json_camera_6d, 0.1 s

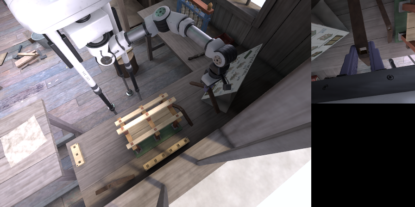R 268 -79 728, 6 43 90, -84 50 -19, 21. Base. Camera 956, -6 -43 -90
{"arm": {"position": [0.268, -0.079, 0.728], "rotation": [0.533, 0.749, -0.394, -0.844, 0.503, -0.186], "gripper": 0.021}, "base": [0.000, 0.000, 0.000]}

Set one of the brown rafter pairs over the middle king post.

{"arm": {"position": [0.218, -0.068, 0.708], "rotation": [0.534, 0.749, -0.392, -0.844, 0.502, -0.189], "gripper": 0.000}, "base": [0.000, 0.000, 0.000]}
